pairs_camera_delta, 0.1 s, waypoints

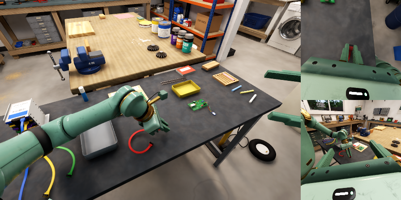R 280 -15 313, -93 -20 31, 33 -81 48, 110. L 59 105 539, 60 49 64, 19 69 -70, 13. Camera 491, 0 -72 -69

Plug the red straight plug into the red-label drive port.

R: position x=+0 y=+0 z=+0 | L: position x=-12 y=-8 z=-1 rotation rx=-0.5 ry=-7.6 rz=-5.1 grip=-12
